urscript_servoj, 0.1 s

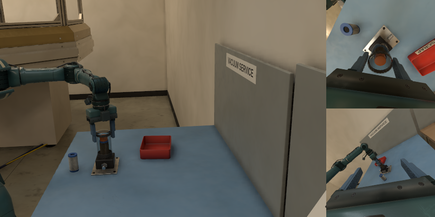R joints 11 17 -11 141 -124 62 11, 398 -40 284, 56 83 -8, 74 -54 -40, 110. L joints 88 55 -90 84 89 -89 4, 516 344 130, 0 0 -100, 42 91 0, 67. Torso joints 398. Base. Camera 1398 -575 596, -52 81 -27, 84 54 -3
servoj([0.1908, 0.2887, -0.1947, 2.4677, -2.1690, 1.0741, 0.1846]) # right
rq_move(0) # right
servoj([1.5335, 0.9613, -1.5621, 1.4663, 1.5528, -1.5472, 0.0746]) # left
rq_move(100) # left
set_torso([0.398])
set_base([0.000, 0.000, 0.0000])

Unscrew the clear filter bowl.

servoj([0.1922, 0.2884, -0.1950, 2.4679, -2.1696, 1.0751, 0.1859]) # right
servoj([1.5274, 0.9610, -1.5529, 1.4660, 1.5486, -1.5515, -0.4403]) # left
